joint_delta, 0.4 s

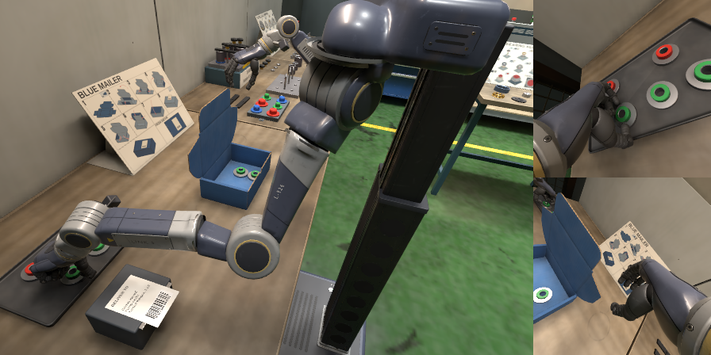R joints 79 42 -61 121 64 -85 -12, 430 -249 1120, 16 9 -98, 85 49 19, 42, tips 15 18 124, 21 75 125, 4 76 126, -12 76 122, -28 78 109. L joints 54 34 -45 62 30 -51 -10, 571 415 864, 0 0 -100, -99 -13 0, 26, tips 16 -18 106, 16 -76 107, 6 -44 74, -10 -40 66, -21 -39 60. Torso joints 701. Base. Camera 69 676 1481, 20 -77 -61, -95 -30 8

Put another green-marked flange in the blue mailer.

R497501500498499501502500t500500500m500500500r500500500l500500500 L494497501477503522492499t500500500i500500500m500500500r500500499l500500500 B500500500
